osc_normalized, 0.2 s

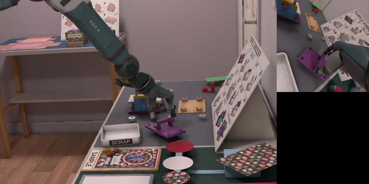R 405 -590 52, -7 -8 -99, 60 -80 2, 33, tips 15 13 125, 15 79 125, 7 44 65. Base. Camera -987 -666 591, 95 10 -30, 8 -99 -8

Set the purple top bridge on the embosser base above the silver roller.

[-0.027, 0.015, 0.173, -0.003, 0.000, -0.014, 0.62, 0.000, 0.000, 0.000, 0.000, 0.000, 0.000, 0.000, 0.006, -0.009, 0.000, 0.000, 0.000]
